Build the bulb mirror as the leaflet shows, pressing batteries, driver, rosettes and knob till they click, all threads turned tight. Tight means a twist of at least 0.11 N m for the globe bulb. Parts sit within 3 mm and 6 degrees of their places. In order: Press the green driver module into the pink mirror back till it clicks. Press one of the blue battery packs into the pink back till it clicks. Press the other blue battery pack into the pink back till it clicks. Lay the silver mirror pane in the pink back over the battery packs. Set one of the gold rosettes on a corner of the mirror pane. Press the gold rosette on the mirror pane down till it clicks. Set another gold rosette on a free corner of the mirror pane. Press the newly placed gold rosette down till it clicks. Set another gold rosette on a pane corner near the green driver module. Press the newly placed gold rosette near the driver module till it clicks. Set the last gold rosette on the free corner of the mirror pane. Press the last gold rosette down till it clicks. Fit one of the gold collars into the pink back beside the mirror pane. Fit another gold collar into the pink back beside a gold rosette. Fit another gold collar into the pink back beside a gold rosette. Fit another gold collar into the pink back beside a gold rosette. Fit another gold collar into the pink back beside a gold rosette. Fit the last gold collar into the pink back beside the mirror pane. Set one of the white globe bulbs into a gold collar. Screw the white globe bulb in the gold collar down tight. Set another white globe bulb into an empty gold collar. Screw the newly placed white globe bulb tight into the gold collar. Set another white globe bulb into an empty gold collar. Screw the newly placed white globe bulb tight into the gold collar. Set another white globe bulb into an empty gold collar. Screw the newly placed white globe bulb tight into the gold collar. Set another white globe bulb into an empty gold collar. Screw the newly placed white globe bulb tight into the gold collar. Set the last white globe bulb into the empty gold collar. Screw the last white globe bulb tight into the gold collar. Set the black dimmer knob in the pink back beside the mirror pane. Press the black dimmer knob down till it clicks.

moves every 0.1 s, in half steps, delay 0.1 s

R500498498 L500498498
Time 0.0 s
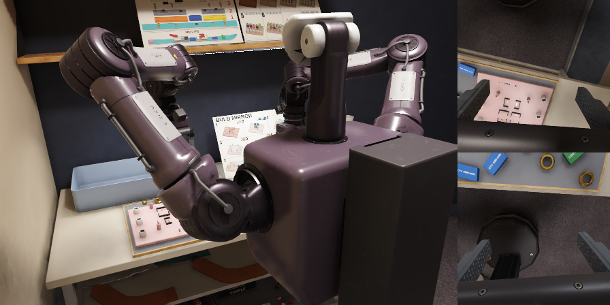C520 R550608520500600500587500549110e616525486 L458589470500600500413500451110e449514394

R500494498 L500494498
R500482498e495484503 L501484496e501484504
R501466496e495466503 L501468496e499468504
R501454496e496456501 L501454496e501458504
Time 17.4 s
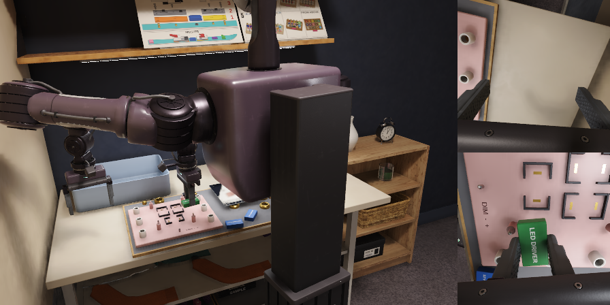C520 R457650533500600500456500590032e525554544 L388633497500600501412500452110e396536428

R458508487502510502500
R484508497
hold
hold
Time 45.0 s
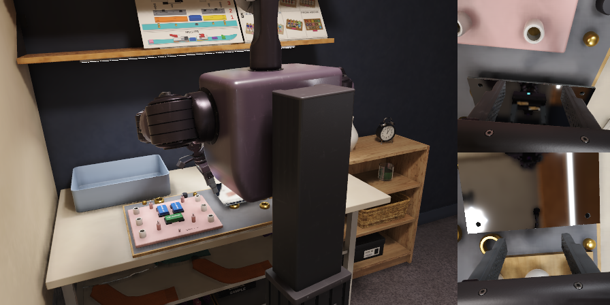C520 R520656589476597491464500593069e590552555 L478656573524597510464500593071e443568497

R499512496 L503512495
R497526495 L503526495
R497536495 L501536494
R497538497 L499538496
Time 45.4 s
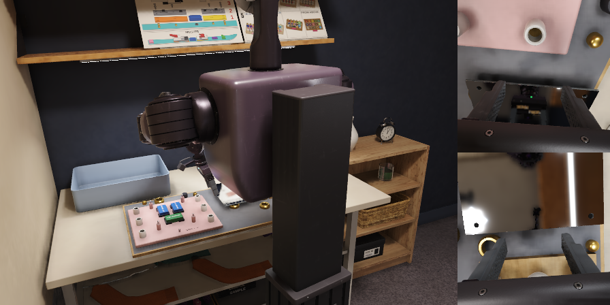C520 R519659588476597491464500593069e589553556 L479659573524597510464500593071e445569497

R498534498 L499534496
R499526496500500500500 L501526494
R497512495 L505514497
R493502494 L507502497
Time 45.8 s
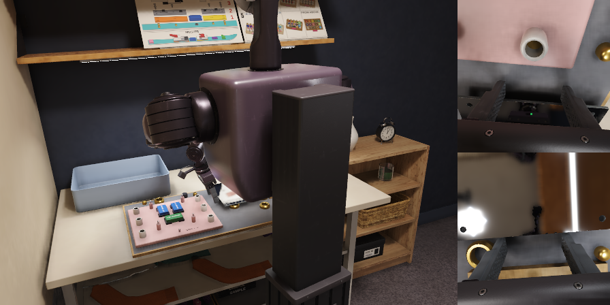C520 R519667588476597491464500593069e586557556 L479667573524597509464500593071e450573497

R489498494 L509496498
R489498494 L509496498
R489496494 L509496498
L511496498500500498500
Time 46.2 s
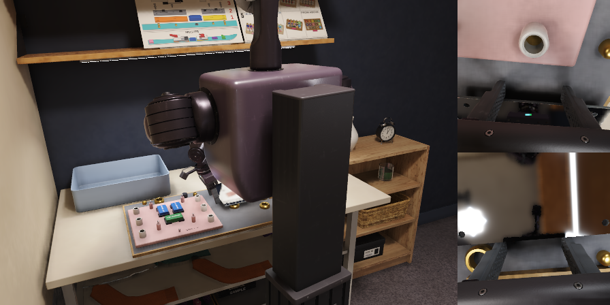C520 R518667588476597491464500593069e585558556 L480667573523597509464500593071e453573498

R487488493 L511488498
R487478493 L511478498
R489460494 L511460496
R488444491 L510444494
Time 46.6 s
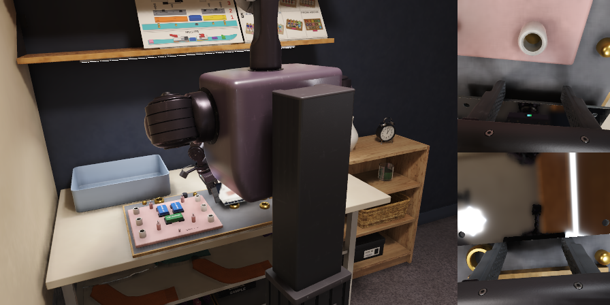C520 R518666588477597491464500593069e585557556 L480666574523597509464500593071e452572498

R477438485 L499438487
R463442473e490474506 L486442479
R441460461 L463462465
R420482446 L441484450e424496463
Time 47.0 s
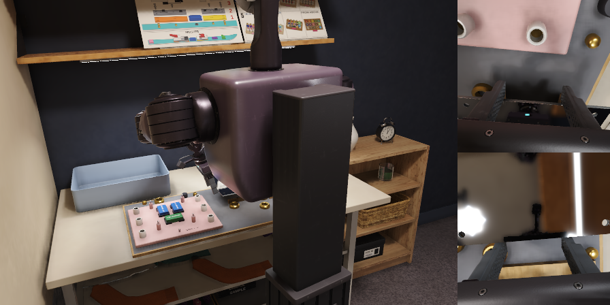C520 R515655586477597491464500593069e588552556 L477655571523597509464500593071e441568496

R411492440 L432494444
R411494440 L432494444
R413494438 L435494443
R413494438 L436494445
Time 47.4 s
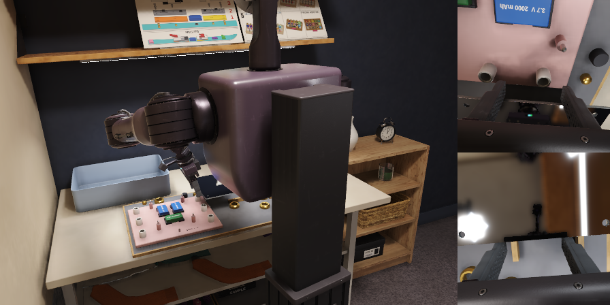C520 R499653575477597491464500593069e579553558 L461653560523597509464500593071e423568485

R413492440 L434496445
R411494440e426508500 L434496445
R411494440e425508496 L432496444
R411492440e426510492 L432496444
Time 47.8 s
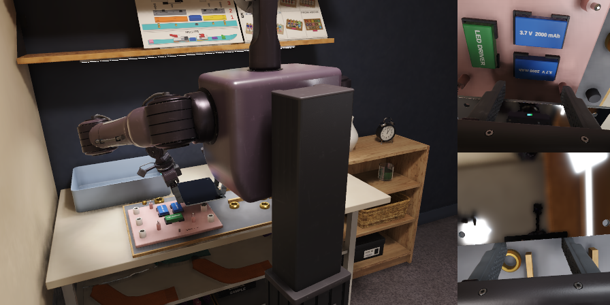C520 R483653562478597491464500593069e566555558 L445653548523597509464500593071e411567472

R413492438e425512488 L434496445
R417494441e426512484 L438496448
R431492452499502504500 L452496459
R450494465 L471496471
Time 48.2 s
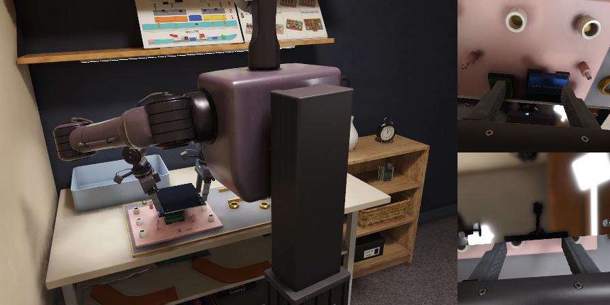C520 R466653550477597491464500593069e551557556 L427653536523597509464500593071e403565458

R471494481 L493494486
hold
R493492496 L514496503
hold
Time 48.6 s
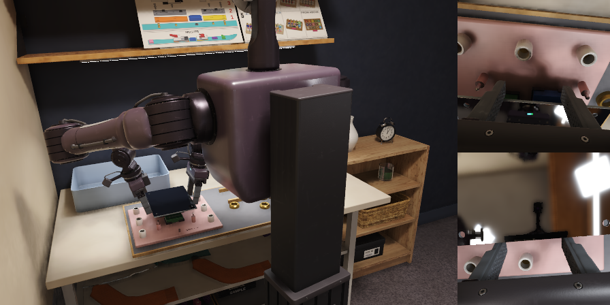C520 R460653546478597491464501593069e545558554 L422653531523597509464500593071e401565454

hold
R489508495 L510510502500502498500
R491522496 L511524505
R493524496 L514526503
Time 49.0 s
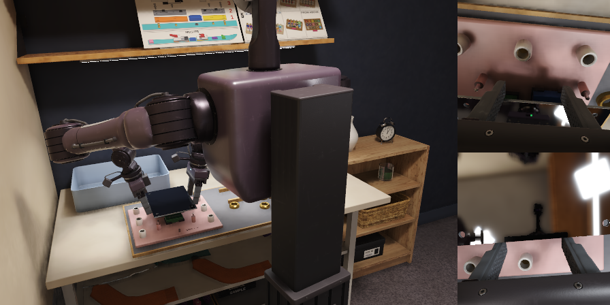C520 R460654546477597491464501593069e545558554 L422654531523597509464500593071e401565455

R493518496 L514522503
R493514496 L514516503
R493510496 L514512501
R491508496 L512510501
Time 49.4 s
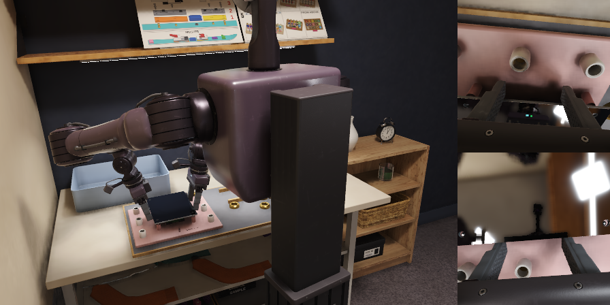C520 R460660546478597491464501593069e544562553 L422660532523597509464500593071e402568456

R491506496 L514510503
R493502494
L514498501
hold
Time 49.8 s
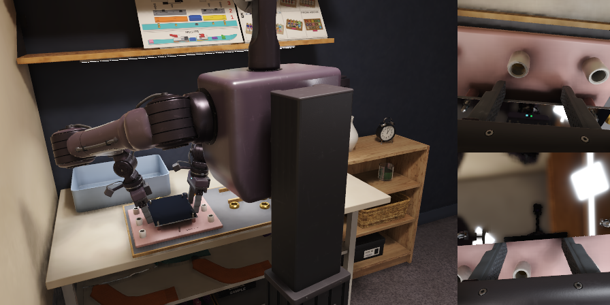C520 R460662546477597491464501593069e544563553 L422662532523597509464500593071e403569456

hold
R495494497 L508496500
R498494498 L504496499
R506494501 L498496498
R512492503 L493494494
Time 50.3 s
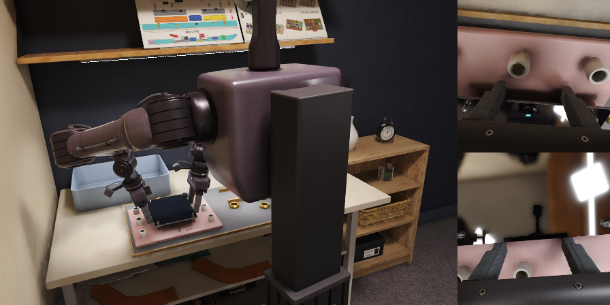C520 R460662546477597491464500593069e544563553 L422662532524597509464500593071e403569456

R512476503 L493482494e497486503
R516456501500502498500 L498464498499500506500
R550442505504502493500e532458515 L497438497493500521500
R591440505505500487500e555450520 L495424495489500532500e503454531
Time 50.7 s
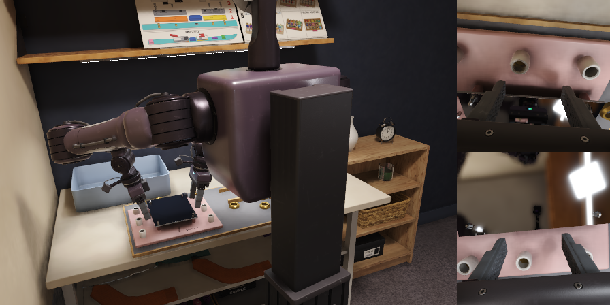C520 R463656547477597491465500594069e547560555 L420657531520598508464500593071e402566455

R617446509506500483500e566454516 L497434497489500530500e508448541
R627454511506500481500e569460511 L498456498491500523500e510456537
R627458509507500479500e569464505 L498478498495500513500e509476524
R619460508506500481500e566466500
